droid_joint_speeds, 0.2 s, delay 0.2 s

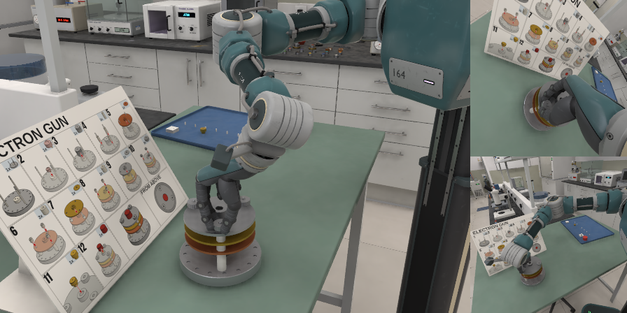R joints 87 3 -100 80 66 -109 143, 550 54 119, 0 1 -100, 40 -92 -1, 14, tips 21 31 124, 26 57 126, 6 62 126, -10 42 56, -22 41 51. Torso joints 760. Base. Camera 805 635 523, -40 -82 -41, -90 44 -1

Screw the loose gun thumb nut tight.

[0.04, 0.09, -0.06, 0.22, -0.15, 0.17, -0.27, 0.77, 0.000, -0.018, 0.002, -0.003, 0.023, -0.002, -0.001, 0.017, -0.005, 0.000, 0.000, 0.000, 0.000, 0.000, 0.000, 0.000, 0.000, 0.000, 0.00]
